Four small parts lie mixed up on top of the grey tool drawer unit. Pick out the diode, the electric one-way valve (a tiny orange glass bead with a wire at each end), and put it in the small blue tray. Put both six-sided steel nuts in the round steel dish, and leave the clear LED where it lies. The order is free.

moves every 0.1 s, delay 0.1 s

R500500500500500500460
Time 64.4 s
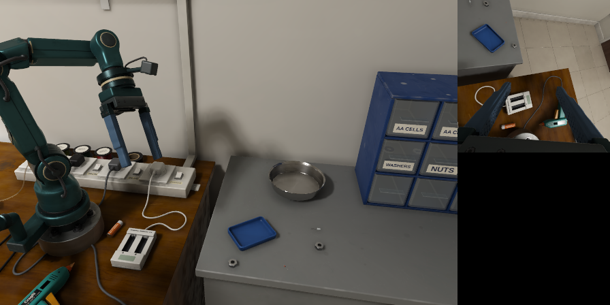C532 R458592391531580449455466418080

R507503498500501499460
R517508495500502497460
R530515492499504495500
R541521489499506492500
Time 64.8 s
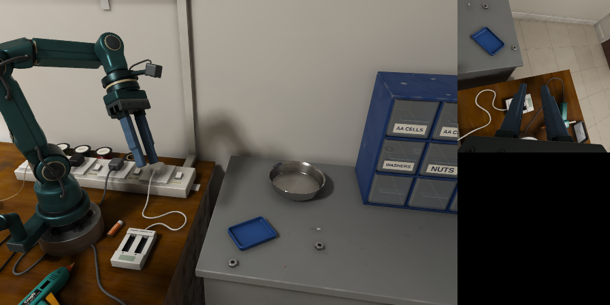C532 R463595390532579448452467419022

R548526487499508489500
R551529487499508488500
R551532487499508487500
R550533487499508487500
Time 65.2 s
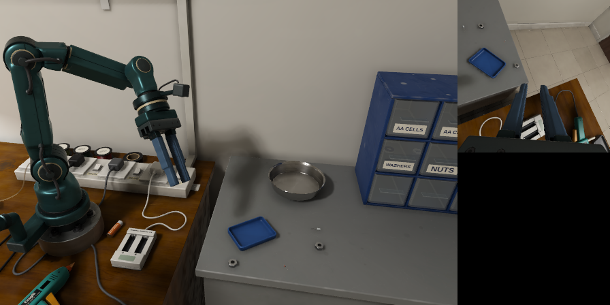C532 R481604386537574444440473425022

R550534487499508487500
R550534488499508487500
R549535488499509487500
R549535488499509487500
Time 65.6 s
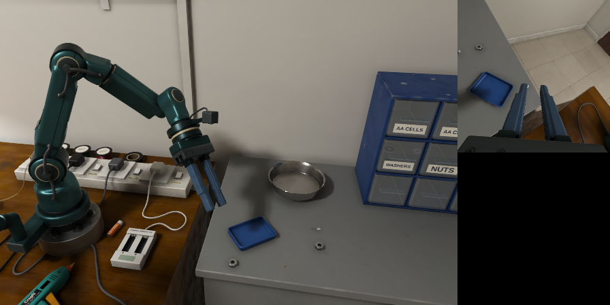C532 R498617381541568439429481432022

R549535487499508487500
R549534487499508487500
R548533487499508487500
R546531487499508488500
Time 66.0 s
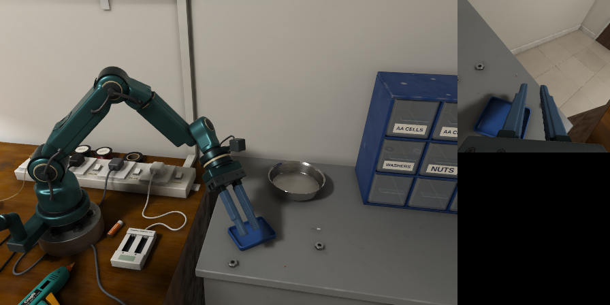C532 R517631376543560433419493442022

R540526488499506490500
R532519490500504492500
R521511493500502495500
R511505496500501497500
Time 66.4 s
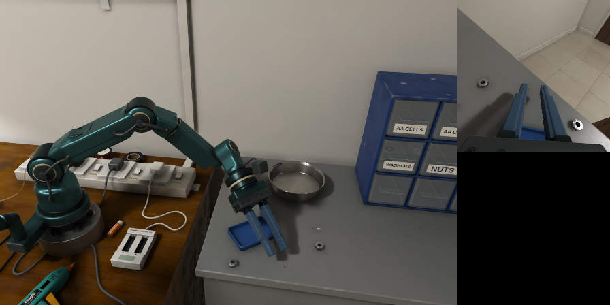C532 R527637373544557430416499446022

hold
R502500500
hold
hold
R500501500
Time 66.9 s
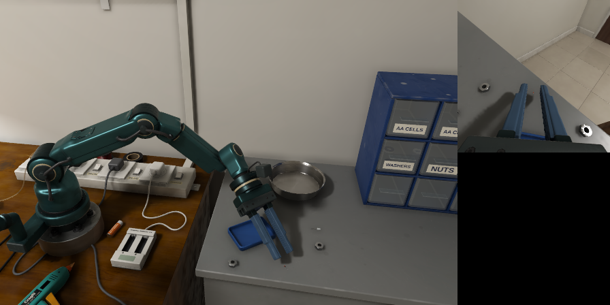C532 R528637373545556430416500446022

R502504497
R503509494
R504511494
R503511495
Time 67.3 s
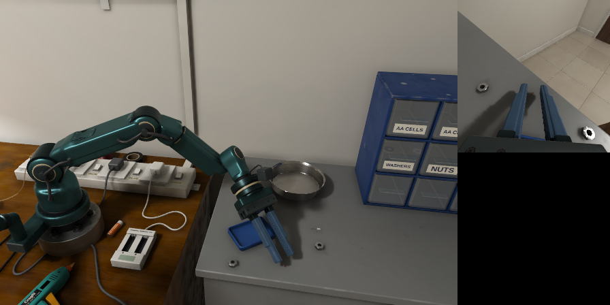C532 R529640371545556430416500446022

R502510497
R501508498
hold
R500502500
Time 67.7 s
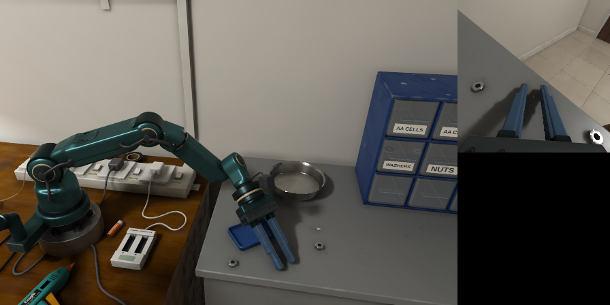C532 R530643370545556430416500446022

hold
hold
R500502500500500500478
hold
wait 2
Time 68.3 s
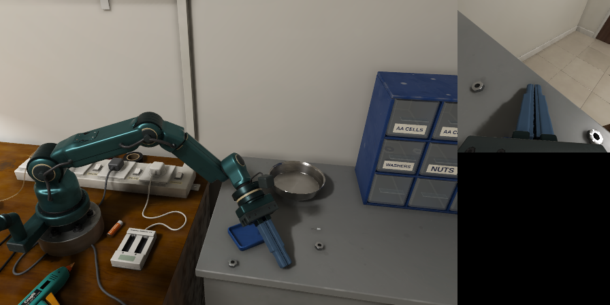C532 R529643370545555430415500447001

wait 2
R500499501
R500495501
R497487506500498500500
R493481512500495500500
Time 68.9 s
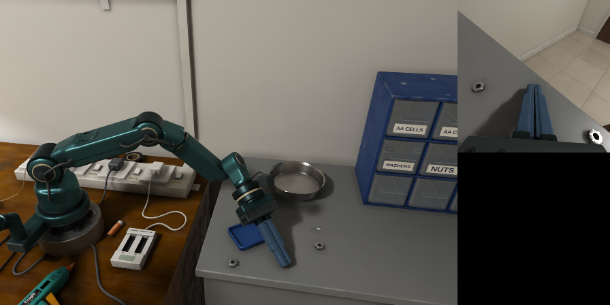C532 R529641371545556430416500446001

R487482521501491501500
R481487529501488501500
R477494535501486502500
R475501537502485502500
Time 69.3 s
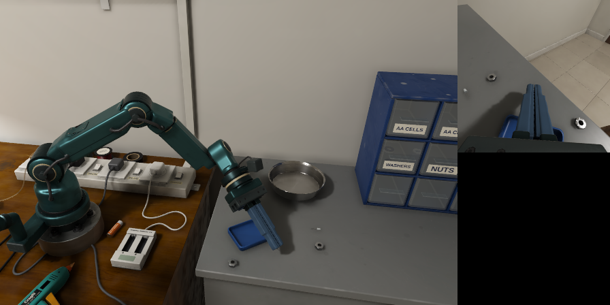C532 R523636380553557437424500435001

R478506533502487502500
R482509526502490501500
R488511518501493501500
R492511512501495501500
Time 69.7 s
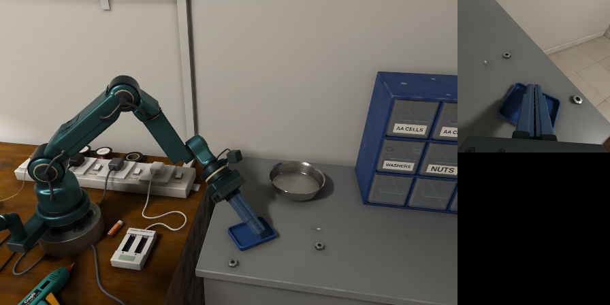C532 R516638390560559446433500425001

R495510507
R498508504
R499505502
hold
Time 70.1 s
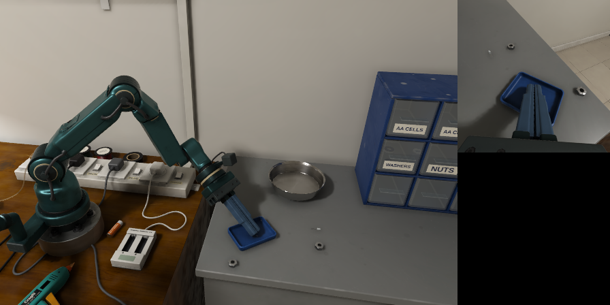C532 R515641392561559448435500424001

R500501500
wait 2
R500500500500500500513
R499498500
R495492496
R490486490500499500500
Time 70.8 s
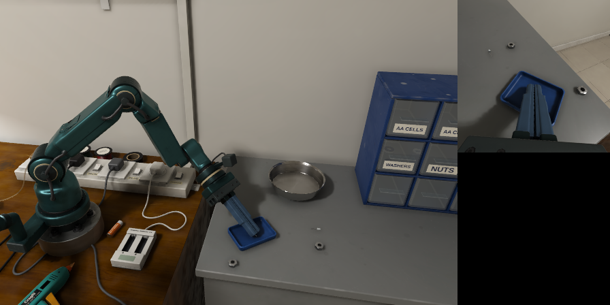C532 R515641392561559448435500424001

R482483480500498500500
R476484471500497500500
R472489466500497501500
R473495466501498501520
